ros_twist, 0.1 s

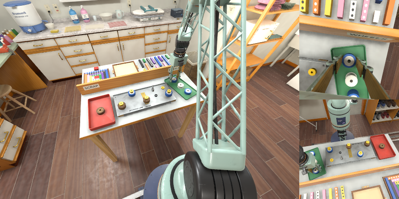R 775 -315 14, 0 0 -100, 0 -100 0, 56. Camera 54 184 706, 61 -22 -76, -33 -94 0

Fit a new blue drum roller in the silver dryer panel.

twist: {linear: {x: -0.012, y: 0.037, z: 0.196}, angular: {x: 0.00, y: 0.00, z: 0.00}}
gripper: {position: 0.042}
